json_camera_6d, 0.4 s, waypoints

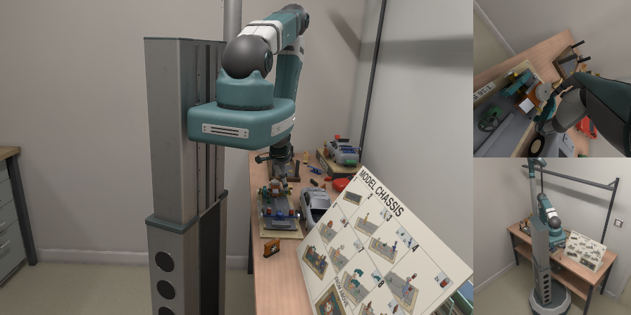R 181 103 1203, 27 94 21, 3 -22 97, 42, tips 15 7 124, 15 83 125, 6 45 62. Base. Camera 539, 3 -95 -32
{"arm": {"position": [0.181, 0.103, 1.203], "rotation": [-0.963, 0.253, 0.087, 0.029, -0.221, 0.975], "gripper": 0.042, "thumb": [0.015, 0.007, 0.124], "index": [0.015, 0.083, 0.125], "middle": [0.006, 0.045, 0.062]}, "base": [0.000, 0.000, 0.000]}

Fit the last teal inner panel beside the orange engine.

{"arm": {"position": [0.179, 0.109, 1.205], "rotation": [-0.964, 0.254, 0.084, 0.026, -0.222, 0.975], "gripper": 0.027, "thumb": [0.016, 0.019, 0.124], "index": [0.016, 0.071, 0.125], "middle": [0.006, 0.045, 0.062]}, "base": [0.000, 0.000, 0.000]}
